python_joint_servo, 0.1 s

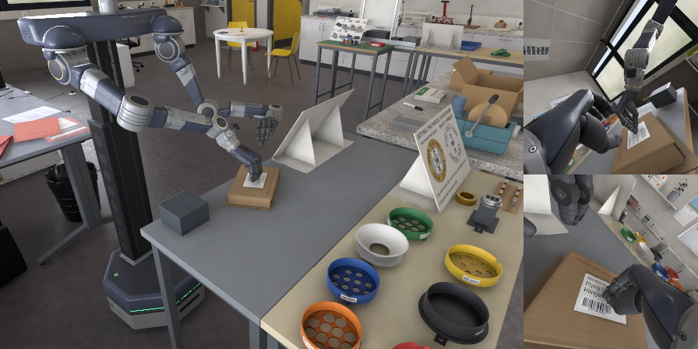R joints -9 68 -103 55 29 -48 81, 574 138 56, 14 4 -99, 95 28 14, 0, tips 14 49 121, 23 50 125, 5 49 124, -12 51 122, -27 53 109. L joints 33 32 10 51 82 -105 -98, 514 262 142, 33 -72 -61, -26 56 -79, 40, tips 15 -19 124, 21 -75 125, 4 -75 125, -12 -75 122, -28 -77 109. Torso joints 704. Base. Camera 1274 -770 730, -51 70 -50, 81 59 1
right.servo_j([-0.157, 1.191, -1.804, 0.966, 0.506, -0.840, 1.417])
right.gripper.move(0.000)
right.move_thumb(0.014, 0.049, 0.121)
right.move_index(0.023, 0.050, 0.125)
right.move_middle(0.005, 0.049, 0.124)
right.move_ring(-0.012, 0.051, 0.122)
right.move_little(-0.027, 0.053, 0.109)
left.servo_j([0.570, 0.554, 0.170, 0.896, 1.429, -1.841, -1.706])
left.gripper.move(0.040)
left.move_thumb(0.015, -0.019, 0.124)
left.move_index(0.021, -0.075, 0.125)
left.move_middle(0.004, -0.075, 0.125)
left.move_ring(-0.012, -0.075, 0.122)
left.move_little(-0.028, -0.077, 0.109)
torso.move(0.704)
base.move(0.000, 0.000, 0.000)

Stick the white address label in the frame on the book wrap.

right.servo_j([-0.158, 1.192, -1.801, 0.965, 0.513, -0.844, 1.409])
right.move_thumb(0.018, 0.070, 0.110)
right.move_index(0.019, 0.034, 0.118)
right.move_middle(0.005, 0.043, 0.121)
left.servo_j([0.570, 0.557, 0.170, 0.891, 1.429, -1.842, -1.707])
left.gripper.move(0.041)
